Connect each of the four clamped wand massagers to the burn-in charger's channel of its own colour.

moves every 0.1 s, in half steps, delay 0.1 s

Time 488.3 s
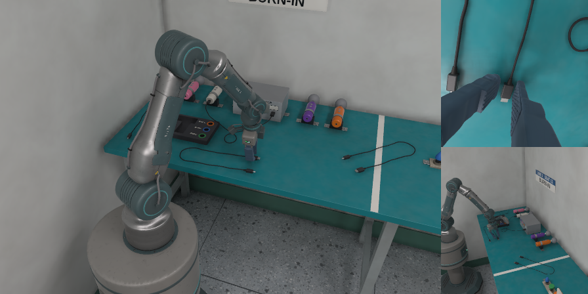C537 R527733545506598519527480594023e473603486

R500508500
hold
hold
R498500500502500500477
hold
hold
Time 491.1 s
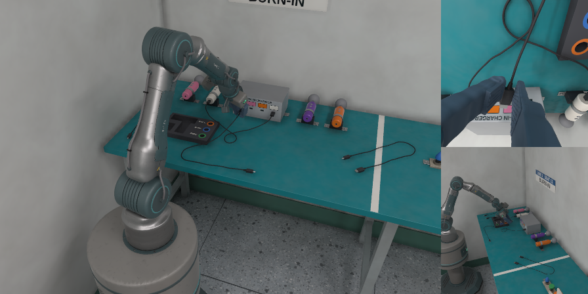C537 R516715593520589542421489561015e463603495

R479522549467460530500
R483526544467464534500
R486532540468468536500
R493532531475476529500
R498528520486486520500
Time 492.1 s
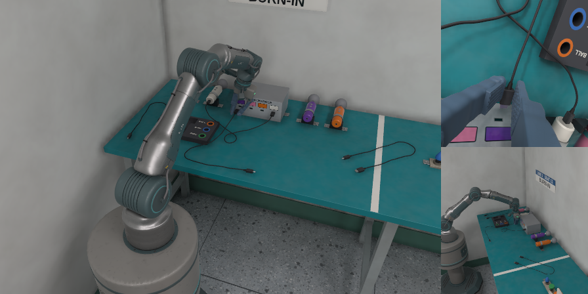C537 R512727608477597509409475534015e481630524

hold
hold
R502496498
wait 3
R505496506
R508496515498498500500
R510498521
R508498519498498502500
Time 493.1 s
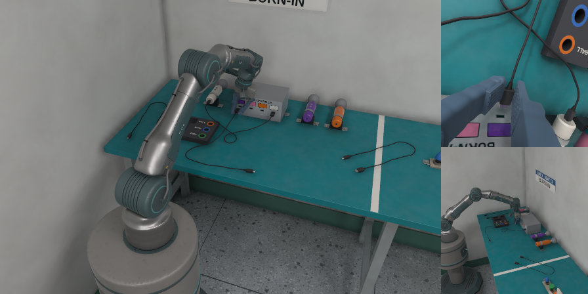C537 R513726610477597509409475534015e482632526

R505496510500498502500
hold
hold
R500498498
R500498500
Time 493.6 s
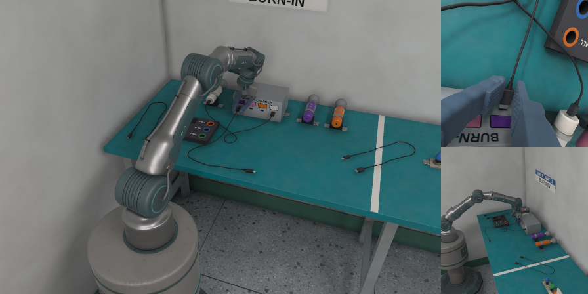C537 R514727613476597508409475533015e483636528

R500498504
R501496506
R503498508
R505498510
R506498513
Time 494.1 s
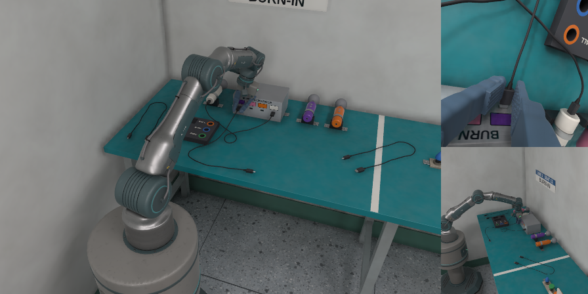C537 R514727614476597507409475533015e483638529

R506498517
R508498519
R509498523
hold
hold
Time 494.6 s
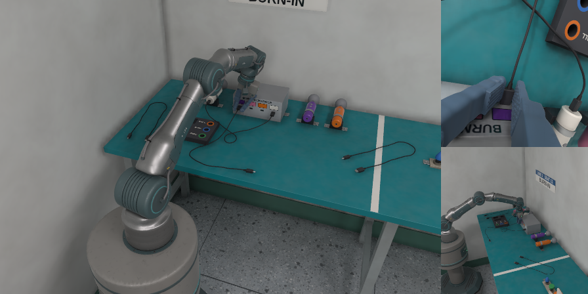C537 R515726615475597506409475533015e485641531

R503498510
R502498504
R500498500
R498498496
hold
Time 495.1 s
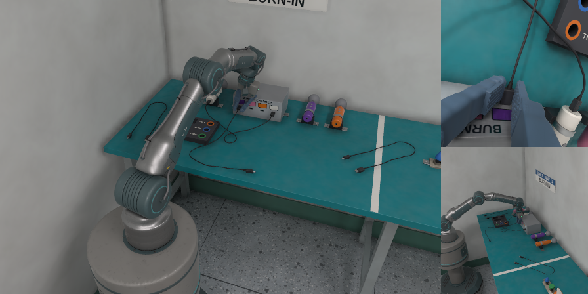C537 R515727615476597507409475533015e484639530

hold
R498498496500500500511
hold
hold
hold
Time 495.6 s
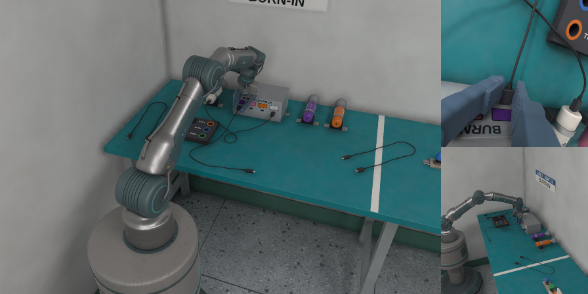C537 R515727615476597508409475533023e484639530

R502494498
R500492500
R496490500
hold
hold
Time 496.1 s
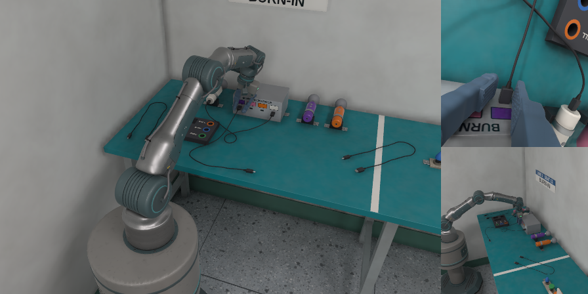C537 R514726616476597508409475533026e483639530

hold
R500474486502502498500
R503452474505504493500
R506440459518512482500
R508452447527522471500
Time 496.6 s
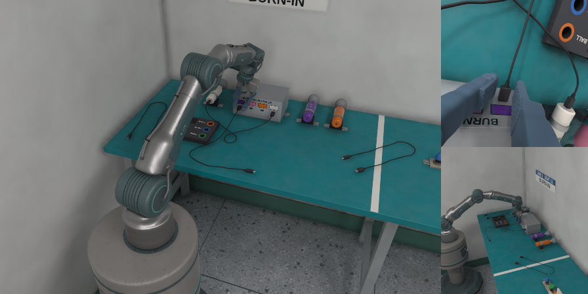C537 R514721613478597509409476534026e482634527

R507460437534528464500
R509468435536532464500
R510476430535534468500
R512480424531536474500
R511484414529540485500
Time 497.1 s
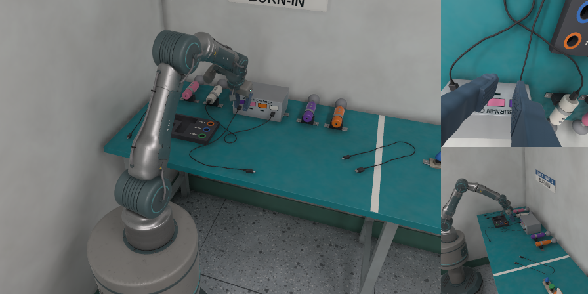C537 R517711596515590541416490554026e464604496

R510486406525542493500
R509490400517542504500
R507494397509542513500
R507500397506542517500
R507504397506542519500
